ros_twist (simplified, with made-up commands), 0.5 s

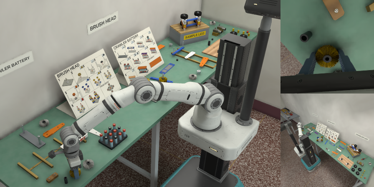R 701 -318 13, 0 0 -100, -44 -90 0, 50. Base. Camera 1353 613 1239, -63 -52 -58, -63 77 0

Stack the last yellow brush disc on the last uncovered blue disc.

twist: {linear: {x: -0.040, y: -0.006, z: 0.119}, angular: {x: 0.00, y: 0.00, z: 0.00}}
gripper: {position: 0.048}
cmd_vel: {linear: {x: 0.000, y: 0.000}, angular: {z: 0.000}}
